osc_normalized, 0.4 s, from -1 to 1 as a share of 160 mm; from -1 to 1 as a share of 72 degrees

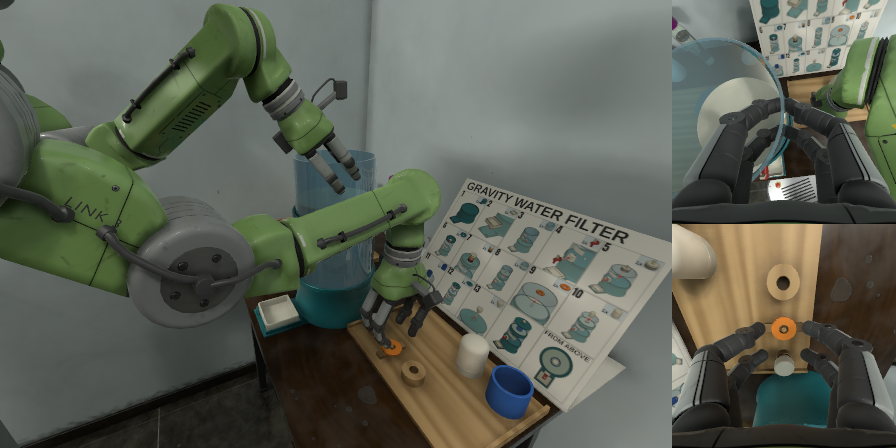R 514 -217 66, 0 0 -100, -98 21 0, 40, tips 18 -28 147, 18 28 147, -18 28 147, -18 -28 147. L 501 -90 321, 59 -19 -79, -37 -93 -6, 0, tips 19 5 145, 18 -6 146, -18 -5 146, -18 6 145. Base. Camera 160 -473 471, 58 70 -42, 77 -64 1

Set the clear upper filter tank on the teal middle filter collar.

[0.000, 0.000, 0.000, 0.000, 0.000, 0.000, 0.37, 0.000, 0.000, 0.000, 0.000, 0.000, 0.000, 0.000, 0.000, 0.000, 0.000, 0.000, 0.000, -0.010, -0.021, -0.084, 0.027, -0.009, 0.000, 0.99, 0.000, 0.000, 0.000, 0.000, 0.000, 0.000, 0.000, 0.000, 0.000, 0.000, 0.000, 0.000, 0.000, 0.000, 0.000]
